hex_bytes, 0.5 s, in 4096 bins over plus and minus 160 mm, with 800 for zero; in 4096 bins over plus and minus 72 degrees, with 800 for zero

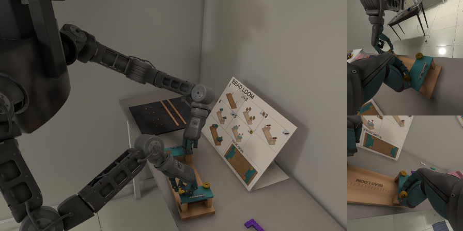R 34 771 691, 0 100 0, 100 0 -9, 18, tips 15 28 124, 23 61 125, 6 62 125, -10 43 55. L 67 772 906, 0 100 1, 35 -1 94, 17, tips 18 -30 124, 24 -62 125, 6 -61 125, -10 -43 56. Base. Camera 866, 0 56 83, 100 0 0

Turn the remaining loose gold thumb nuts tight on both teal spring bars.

800800800800800800F5C7EC7FE8018008008008008008008008008008038017F48007FD837FAF7D87FD80B800800800800800800800800800800800800
